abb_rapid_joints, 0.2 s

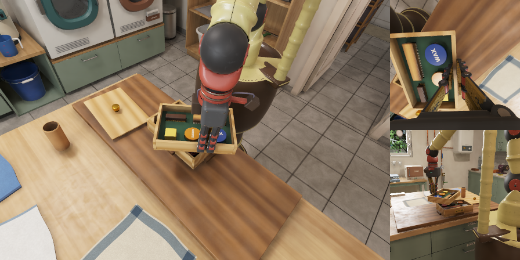R joints -40 8 30 92 0 51 74, 447 350 1037, -1 -2 -100, 56 83 -2, 8. Torso joints 250. Camera 693 616 1505, -40 -52 -76, -84 53 8
MoveAbsJ [-40.1,8.0,30.1,92.2,-0.4,50.7,74.1], vmax, fine, tool0;
g_MoveTo 7.9;
Set_torso [250.3];

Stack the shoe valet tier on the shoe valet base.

MoveAbsJ [-38.0,8.1,29.9,92.1,-1.1,51.8,82.5], vmax, fine, tool0;
g_MoveTo 0.4;
